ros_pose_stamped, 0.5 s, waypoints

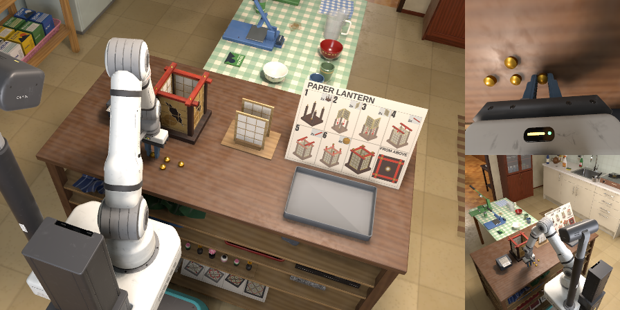R 465 121 17, 0 0 -100, 0 100 0, 21. Base. Camera -476 -407 1282, 63 16 -76, 31 -95 6
pose: {position: {x: 0.4651, y: 0.1212, z: 0.0169}, orientation: {x: 0.000, y: 1.000, z: -0.001, w: 0.000}}
gripper: {position: 0.0208}
base: {forward: 0.0000, left: 0.0000, turn_left: 0.000}

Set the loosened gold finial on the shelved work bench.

pose: {position: {x: 0.4649, y: 0.1208, z: 0.0167}, orientation: {x: -0.001, y: 1.000, z: -0.001, w: 0.000}}
gripper: {position: 0.0397}
base: {forward: -0.0001, left: 0.0000, turn_left: 0.000}
